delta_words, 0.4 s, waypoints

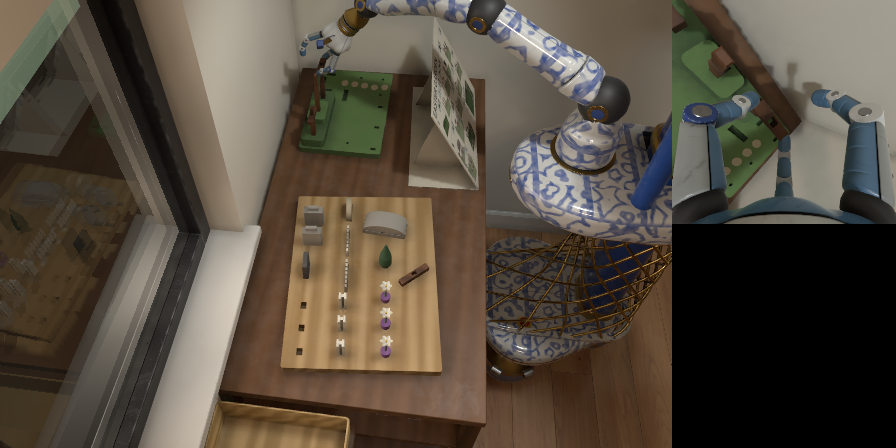R -95 1112 1443, -58 80 13, -23 -32 92, 70, tips 0 -39 146, 37 22 146, -39 23 148. Base. Camera 1299, -3 79 61, 100 4 0

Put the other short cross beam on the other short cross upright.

R down 7 tipaway 0 close 15t500512496i500500500m512483497
